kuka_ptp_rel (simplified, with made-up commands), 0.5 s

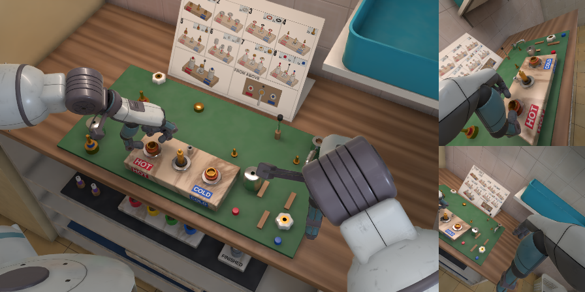R joints 145 47 -70 119 90 -88 48, 627 -79 364, 0 0 -100, 90 44 0, 119, tips 21 -14 152, 30 130 154, 6 130 155. L joints 115 96 -78 131 81 -53 17, 570 404 69, 1 0 -100, -93 36 -1, 21, tips 24 -29 133, 25 -87 136, 8 -54 93. Torso joints 275. Base. Camera 237 -276 1043, 38 46 -80, 76 -65 -1

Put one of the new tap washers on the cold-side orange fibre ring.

R: PTP_REL {A1 -0.04, A2 -0.02, A3 -0.03, A4 -0.07, A5 -0.02, A6 0.02, A7 -0.05}
L: PTP_REL {A1 0.72, A2 -9.78, A3 4.16, A4 -5.14, A5 2.35, A6 -5.20, A7 -1.30}
